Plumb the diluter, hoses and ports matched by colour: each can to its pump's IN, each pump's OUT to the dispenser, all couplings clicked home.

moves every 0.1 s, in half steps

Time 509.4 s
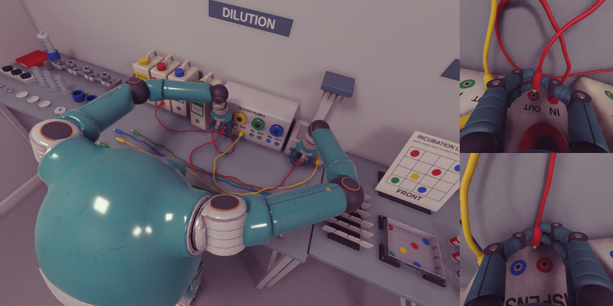C550 R593692402503599513411496546007t500487644i512510645m488512646e583623321 L506685437511598518405505530009t500514644i512490646m488487645e425627424

R499480498
R499466498t500524487i500483492m500478490
R498462496t500520490i500486494m500482492
R497464495
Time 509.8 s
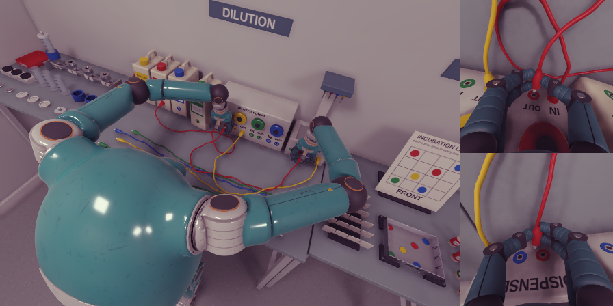C550 R593686402503599514411496546006t500488644i512510645m488512646e583621320 L506684437511598518405505530009t500514644i512490646m488487645e425626424

R498476496
hold
hold
hold
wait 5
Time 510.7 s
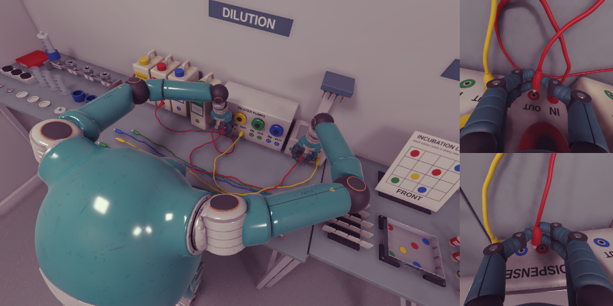C550 R593683401503599514411496546007t500487644i512510645m488512646e583619319 L506685437511598518405505530009t500514644i512490646m488487645e425626424

R497500497501494502500
R496500495502486504500
R495498494505482506500
R494496492505480506500
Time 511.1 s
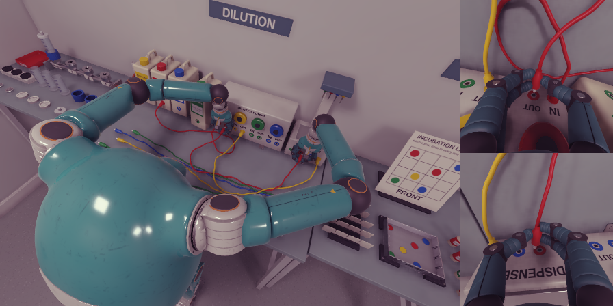C550 R592683400499599515408493538007t500487644i512510645m488512646e584619317 L506685437511598518405505530009t500514644i512490646m488487645e425626424

R494498492505480506500
R493500494505484506500
R497498497503490503500
R499498498501494502500
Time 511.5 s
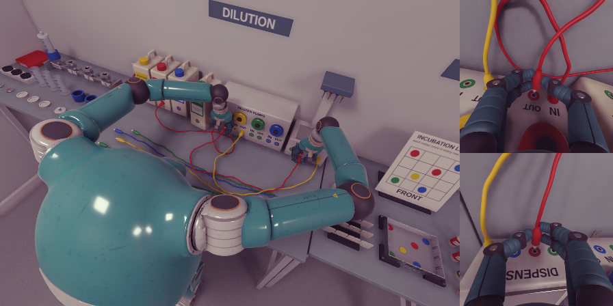C550 R590682399494598518404489527007t500487644i512510645m488512646e584619315 L506685437511598518405505530009t500514644i512490646m488487645e425627424

hold
R499502498500498500500
hold
R500500500
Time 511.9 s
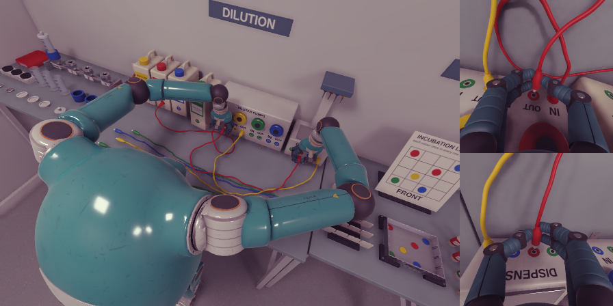C550 R590682399493598518404488525007t500487644i512510645m488512646e584619314 L506685437511598518405505530009t500514644i512490646m488487645e425627424

hold
hold
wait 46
R503498503 L501498502500498500500
R504498505 L503498505
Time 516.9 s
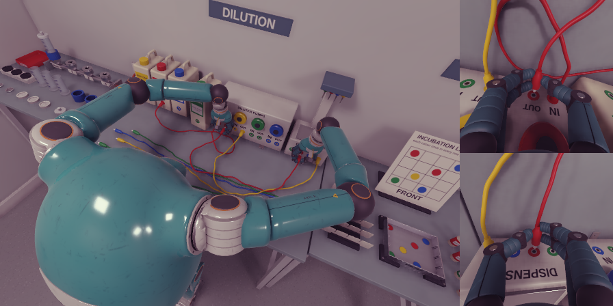C550 R591682399493598518404488525007t500487644i512510645m488512646e584620315 L506684437510598518405505529009t500514644i512490646m488487646e425626424

R504498509 L503498507499498503500
R505500511500498500500 L504498509
R505502511e497496512 L504500509
R502504510 L504504509
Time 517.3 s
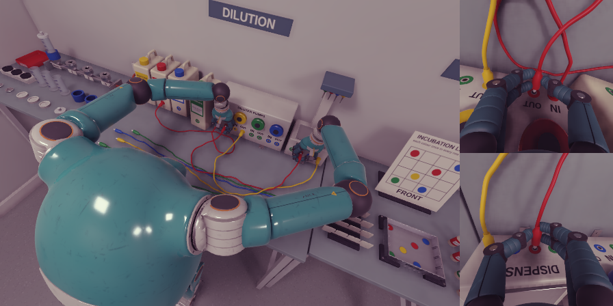C550 R592682401493598518404488524007t500487644i512510645m488512646e584620317 L507684439509598517404504528009t500514644i512490646m488487646e427626423

R502504508 L503506507
R503506505 L503506507
R503502505 L503504505
R503500505 L502500504
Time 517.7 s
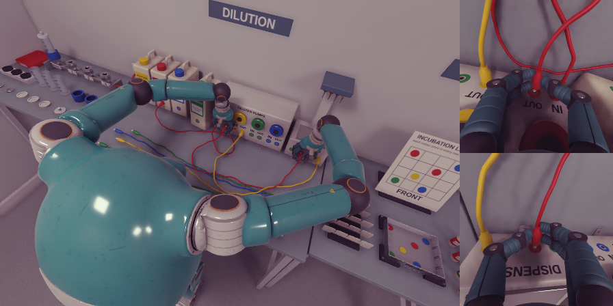C550 R592683403493598518404488524007t500487644i512510645m488512646e583620319 L508685440509598517404504528009t500514644i512490646m488487645e428626423

L500498504
R502500504 L503498505
hold
hold
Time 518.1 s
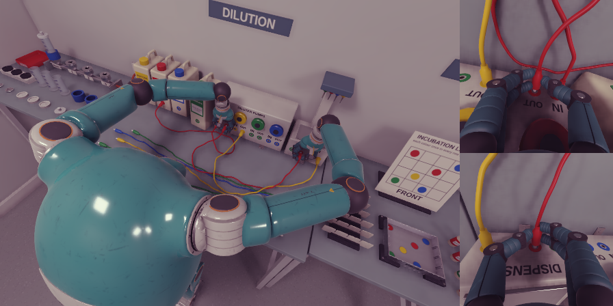C550 R592683403493598518404488524007t500487644i512510645m488512646e583620319 L508685440509598517404504529009t500514644i512490646m488487645e428626423

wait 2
R502500504 L501500506
R503498507t500523487i500484492m500479490 L502500510
R504498509t500526485i500481491m500477489 L503500512
R504498509t500529482i500479489m500474487 L503498512
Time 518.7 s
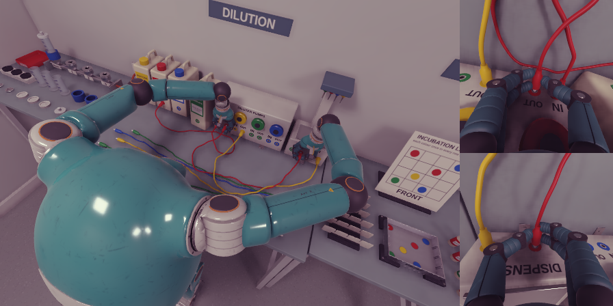C550 R592683403493598518404488524006t500487644i512510645m488512646e583620320 L508685441509598517404504529009t500514644i512490646m488487645e428626422

L504498514
R502498510
Rt500528483
hold
